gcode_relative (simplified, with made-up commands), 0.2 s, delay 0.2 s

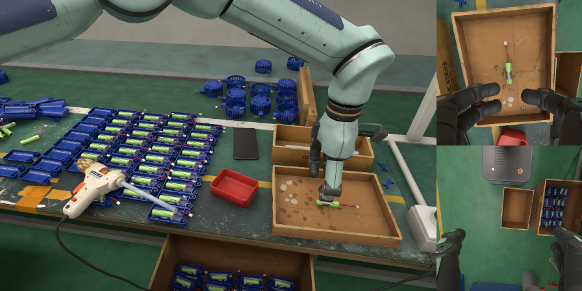R 530 48 257, 0 0 -100, 0 100 0, 152, tips 0 -92 177, 15 90 178, -15 90 178. L 691 565 72, 0 0 -100, 1 -100 0, 31, tips 0 30 159, 15 -23 160, -15 -23 160. Camera 551 78 528, -14 78 -61, 98 17 -1

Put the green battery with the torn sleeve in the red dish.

T2 G91 G1 X4.2 Y0.3 Z-7.0 A0.0 B0.0 C0.0 S25.2
